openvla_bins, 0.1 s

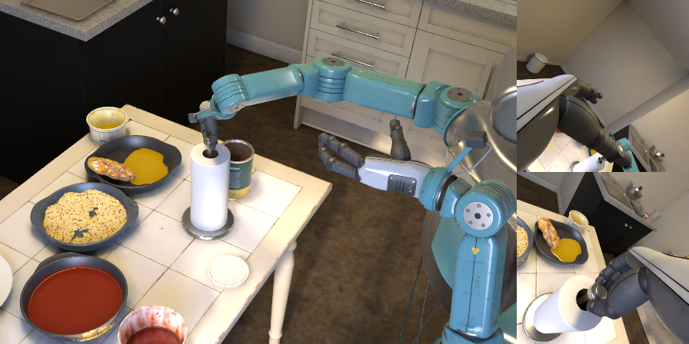R -119 -82 1664, -6 77 63, -30 -62 73, 28, tips 15 23 125, 22 66 125, 5 66 126. L 159 -59 1049, -29 -63 73, 96 -23 18, 96, tips 15 12 123, 21 -106 124, 4 -106 125. Camera 2040, 6 -77 -64

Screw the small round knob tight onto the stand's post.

129 128 128 128 133 132 32 128 128 128 128 128 128 128 128 128 128 128 128 128 128 128 255 128 128 128 128 128 128 128 128 128
